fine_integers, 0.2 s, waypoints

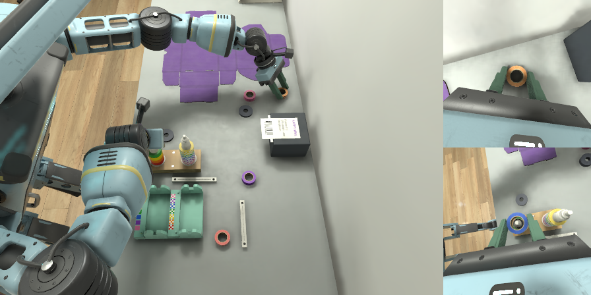R 375 50 150, -1 58 -82, 100 1 0, 41. L 788 320 19, 50 -27 -82, -50 -87 -1, 41. Base. Camera 574 -431 882, 0 52 -85, 100 -1 -1
37474,4986,14986,-18604,-18734,-5913,4063,78760,32037,1918,27731,-7406,8658,4101,0,0,0

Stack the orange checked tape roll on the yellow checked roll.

37474,4986,12086,-18602,-18736,-5919,3574,78763,32060,1903,27740,-7405,8652,3693,-1,19,1
